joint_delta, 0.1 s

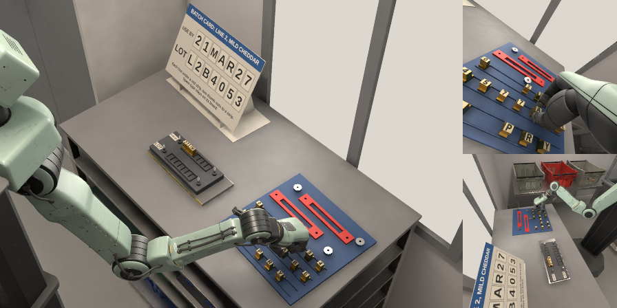R joints 64 19 100 18 -87 -28, 405 -485 831, 0 0 -100, 85 -53 0, 0, tips 19 41 148, 22 69 150, 8 52 83, -13 48 74. Torso joints 587. Camera -517 -743 2249, 62 28 -73, 42 -91 0

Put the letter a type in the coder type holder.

R490515545497444529501t501510497i502489496m500500497r500500498
